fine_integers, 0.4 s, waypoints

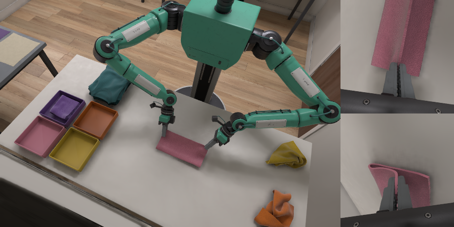R 552 -61 30, 60 16 -78, -79 0 -61, 3. L 535 177 60, 55 -41 -73, -80 -1 -60, 3. Base. Camera 976 118 1049, -47 -17 -86, -41 91 4
55221,-6107,3044,-18360,17412,-4613,312,53534,17716,5974,-18268,20968,-10783,264,0,0,0

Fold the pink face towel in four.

54445,-6125,2060,-18174,17120,-5017,350,52712,17792,5071,-17855,20496,-10823,328,1,1,0
